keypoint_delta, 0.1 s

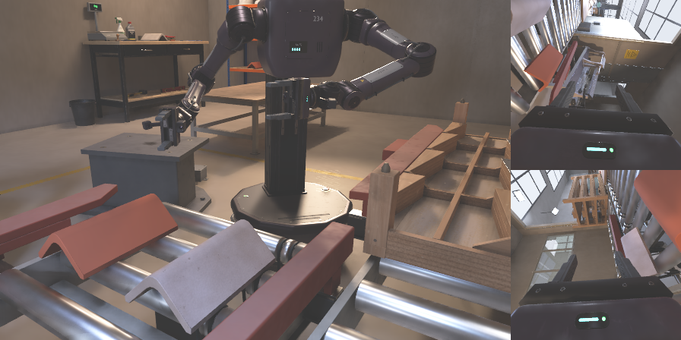R -259 247 1085, -6 0 -100, 0 100 0, 72. L 44 159 1095, -82 0 -57, 0 -100 0, 76. Camera 919, 0 31 95, 100 0 0

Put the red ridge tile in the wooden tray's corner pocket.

R501519500 L500520500501500500501500500
